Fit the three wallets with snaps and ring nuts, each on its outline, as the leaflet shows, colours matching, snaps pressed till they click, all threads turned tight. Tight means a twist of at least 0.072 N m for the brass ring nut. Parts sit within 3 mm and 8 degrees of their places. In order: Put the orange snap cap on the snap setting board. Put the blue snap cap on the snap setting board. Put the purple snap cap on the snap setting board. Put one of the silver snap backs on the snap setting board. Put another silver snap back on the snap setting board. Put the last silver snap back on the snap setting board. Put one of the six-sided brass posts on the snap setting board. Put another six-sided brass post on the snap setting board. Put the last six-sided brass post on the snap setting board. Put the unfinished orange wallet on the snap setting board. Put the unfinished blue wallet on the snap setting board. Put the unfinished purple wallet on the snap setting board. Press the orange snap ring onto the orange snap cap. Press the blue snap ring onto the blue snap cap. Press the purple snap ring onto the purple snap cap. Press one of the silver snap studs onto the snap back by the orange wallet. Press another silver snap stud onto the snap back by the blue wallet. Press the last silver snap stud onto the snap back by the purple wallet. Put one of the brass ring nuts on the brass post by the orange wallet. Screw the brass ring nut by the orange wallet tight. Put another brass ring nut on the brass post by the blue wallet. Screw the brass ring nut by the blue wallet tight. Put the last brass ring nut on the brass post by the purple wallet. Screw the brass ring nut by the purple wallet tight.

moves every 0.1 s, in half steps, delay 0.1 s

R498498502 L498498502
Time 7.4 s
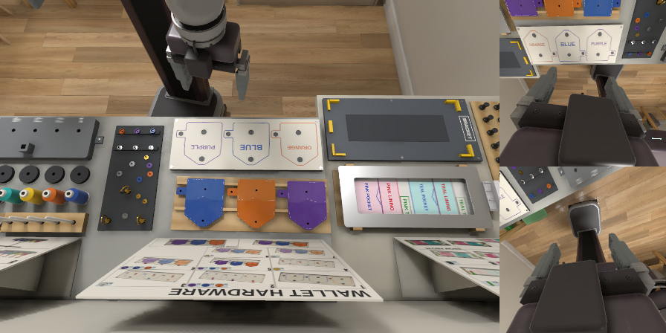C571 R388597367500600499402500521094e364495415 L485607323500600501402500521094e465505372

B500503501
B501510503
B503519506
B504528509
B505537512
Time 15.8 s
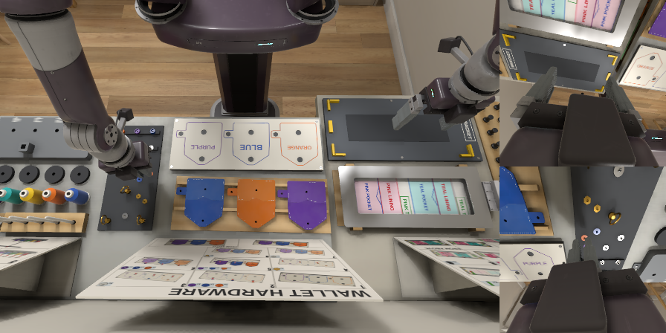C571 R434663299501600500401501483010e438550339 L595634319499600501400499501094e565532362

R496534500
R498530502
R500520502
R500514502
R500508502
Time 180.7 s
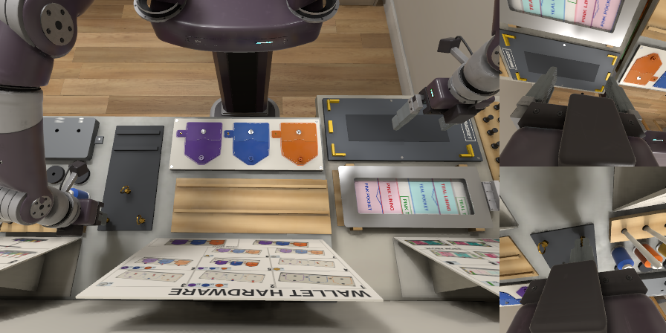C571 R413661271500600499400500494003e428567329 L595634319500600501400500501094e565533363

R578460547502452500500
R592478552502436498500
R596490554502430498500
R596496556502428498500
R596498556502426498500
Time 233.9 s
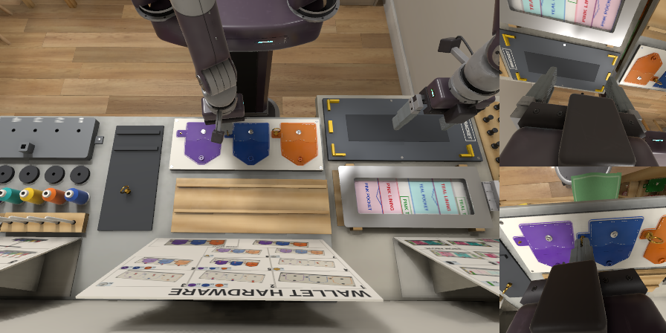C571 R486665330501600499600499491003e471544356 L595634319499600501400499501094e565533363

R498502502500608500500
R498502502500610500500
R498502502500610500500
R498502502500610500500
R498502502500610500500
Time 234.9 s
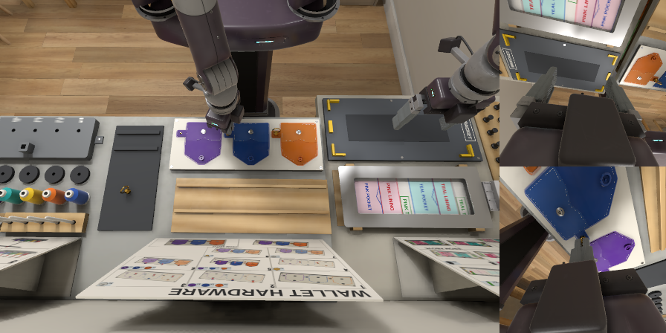C571 R486665331500600499446499416003e472544356 L595634319499600501400499501094e565533363

R500502502500610498500
R500502502500610498500
R500502502500610498500
R500502502500610500500
R500502502500610500500
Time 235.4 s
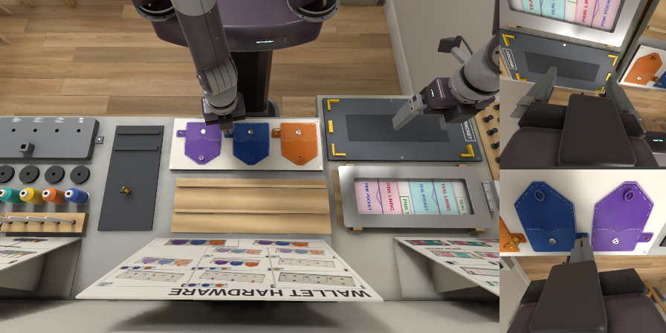C571 R487665331500600500400500504003e472544356 L595634319499600501400499501094e565533363

R500502502500608498500
R500502502500610498500
R500502502500612500500
R500502502500612500500
R500502502500610500500
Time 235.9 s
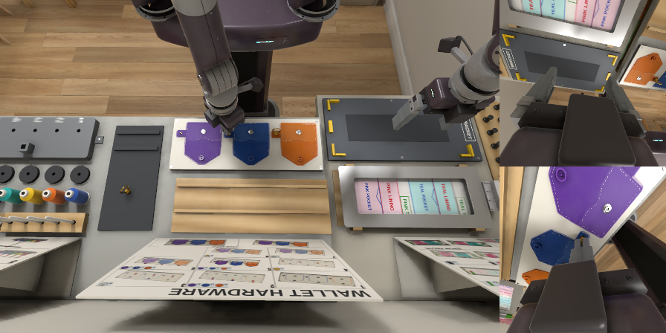C571 R487665331500600500451500587003e472544356 L595634319499600501400499501094e565533363

R498502502500610500500
R498502500498610500500
R500502500498610500500
R500502502500610500500
R498502502500602498500
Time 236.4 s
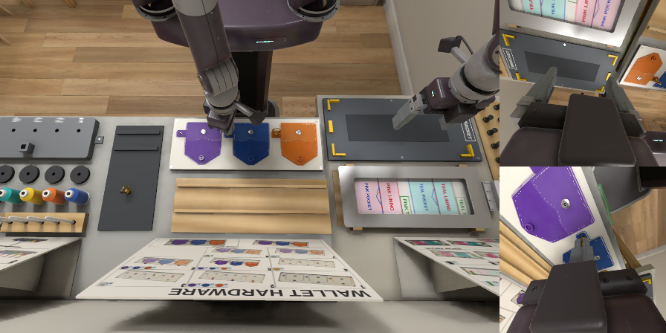C571 R487665331500600500558500581003e472544355 L595634319499600501400499501094e565533363

R498502502500564498500
hold
R500502502500504500500
hold
hold
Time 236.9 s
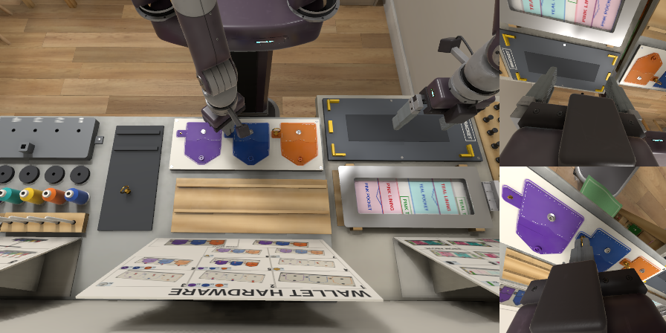C571 R487665331501600500573500569003e472544355 L595634319499600501400499501094e565533363

R498498502500500500500
hold
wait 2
R498498502500500500529
hold
hold
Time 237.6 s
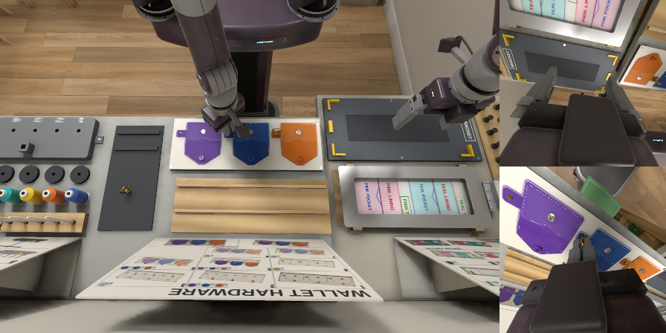C571 R487665330500600500573500568032e472544355 L595634319499600501400499501094e565533363

hold
R500500502498496500500
R500500502498462498500
R500500502500422498500
R498500502500400500500
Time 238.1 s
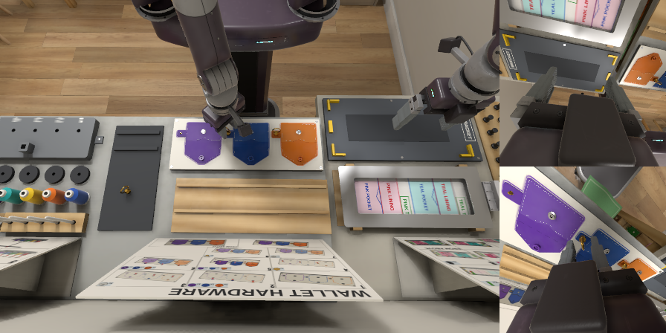C571 R487665331501600499558500581032e472544355 L595634319499600501400499501094e565533363

R498500502500394500500
R498498502500394500500
R498498504500394500500
R498498504500394498500
R498498502500394498500
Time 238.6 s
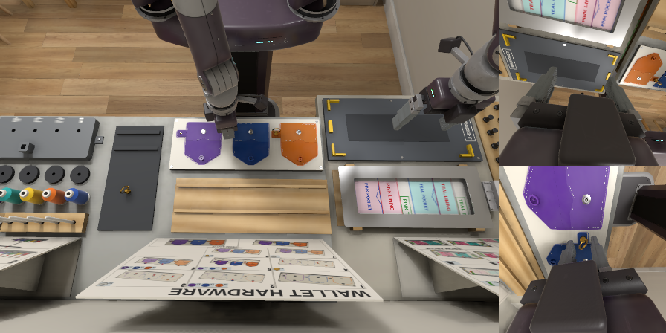C571 R487665331500600500464500593032e472544356 L595634319499600501400499501094e565533363

R498498502500394500500
R498500502500396500500
R498500502500396500500
R498498502500394500500
R498498502500394498500
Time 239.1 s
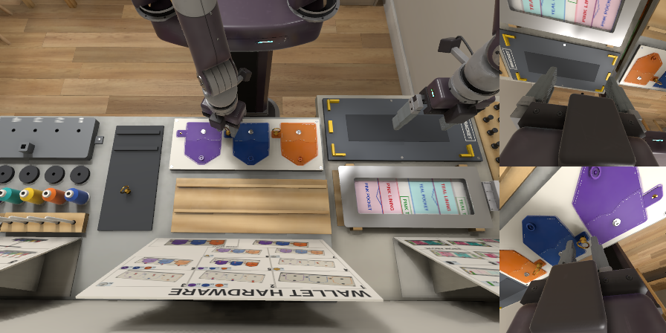C571 R487665331500600500402500521032e472544356 L595634319499600501400499501094e565533363

R498498502500394498500
R496500502498394500500
R498500502498394500500
R498498502500394500500
R498498500500398500500
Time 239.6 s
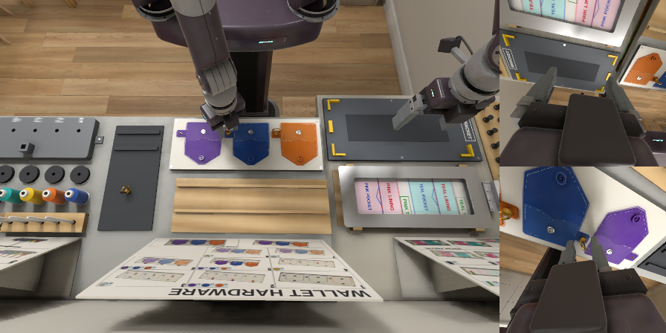C571 R486665331501600499429500429032e471544356 L595634319499600501400499501094e565533363

R498498500500432500500
R498498502500472500500
hold
R498500502500500500468
hold
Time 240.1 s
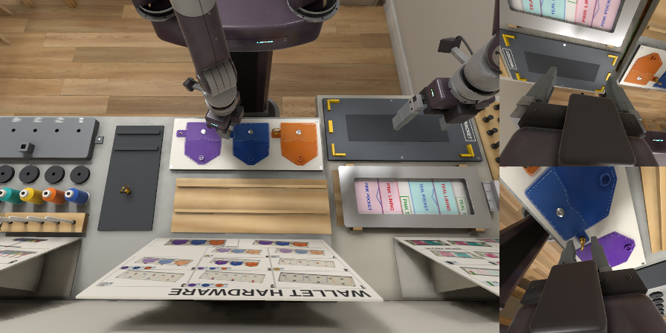C571 R486665330501600500464500407032e471545356 L595634319499600501400499501094e565533363

hold
R500498502
hold
hold
R500500502498544500500
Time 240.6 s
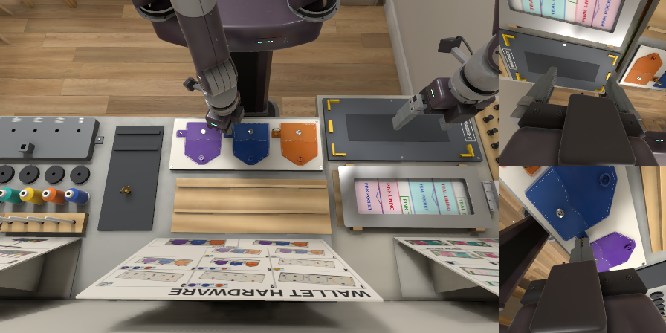C571 R487665331501600500464500407003e471545356 L595634319499600501400499501094e565533363

R502502500500590500500
R502504500500606500500
R502504500500606500500
R500504500500608498500
R500504500500608498500
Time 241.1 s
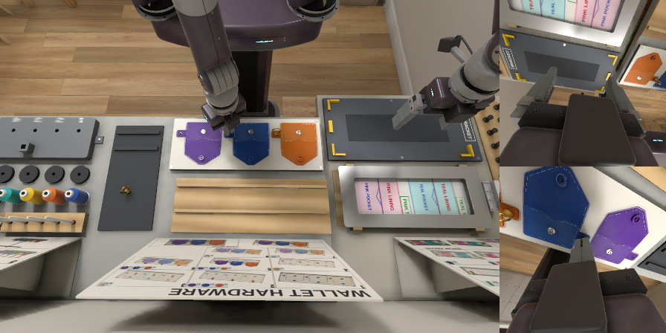C571 R487665331500600500404500473003e472545356 L595634319500600501400500501094e565533363

R500504502500608500500
R500504502500606500500
R500504502500608498500
R500504502500608498500
R500504502500608498500
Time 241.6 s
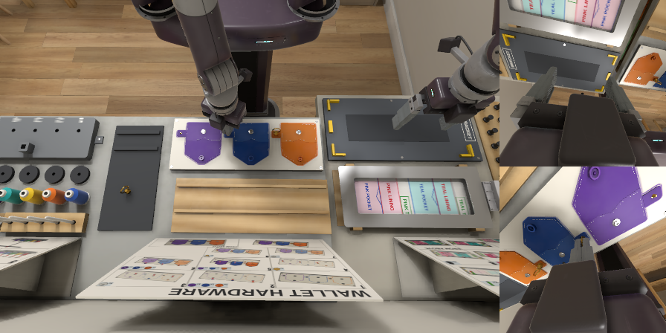C571 R487665331500600499419501559003e472545356 L595634319499600501400499501094e565533363

R500504502500608498500
R500504502500608498500
R498504502500600498500
R498504502500564498500
R500504502500524498500
